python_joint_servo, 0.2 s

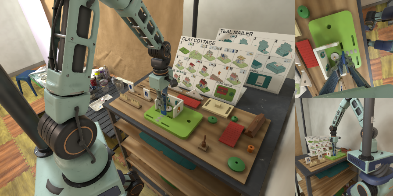R joints -23 23 2 120 -1 37 95, 401 174 82, 0 0 -100, -93 -37 0, 8. Torso joints 309. Base. Camera 113 -353 598, 30 74 -61, 89 -45 -11
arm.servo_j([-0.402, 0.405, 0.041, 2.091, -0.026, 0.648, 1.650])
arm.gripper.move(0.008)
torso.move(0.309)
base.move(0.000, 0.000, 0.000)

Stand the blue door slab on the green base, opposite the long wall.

arm.servo_j([-0.403, 0.407, 0.041, 2.092, -0.026, 0.646, 1.650])
arm.gripper.move(0.020)
